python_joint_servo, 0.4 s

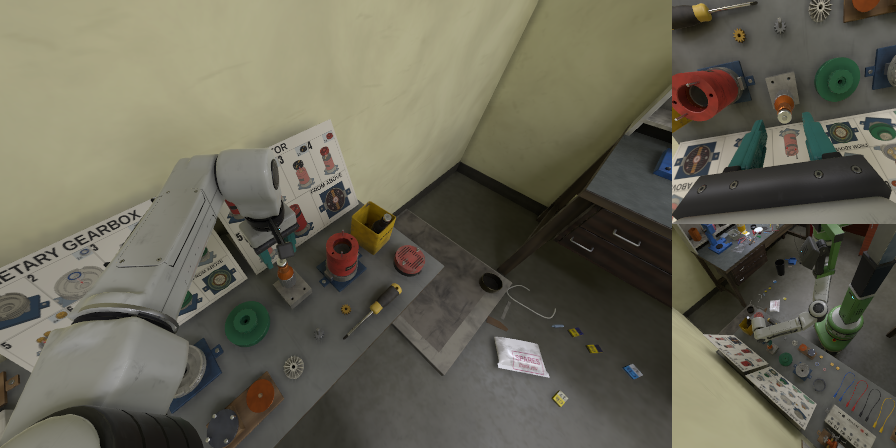R joints -71 76 91 73 -77 -85 -39, 807 284 187, 0 0 -100, -58 81 0, 50. Torso joints 587. Base. Head -6 52. Camera 517 187 651, 61 -6 -79, -10 -99 0
arm.servo_j([-1.238, 1.334, 1.596, 1.278, -1.349, -1.483, -0.674])
arm.gripper.move(0.050)
torso.move(0.587)
base.move(0.000, 0.000, 0.000)
head.move(-0.104, 0.908)

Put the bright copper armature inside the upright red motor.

arm.servo_j([-1.233, 1.277, 1.614, 1.237, -1.304, -1.437, -0.650])
base.move(0.000, 0.000, -0.001)
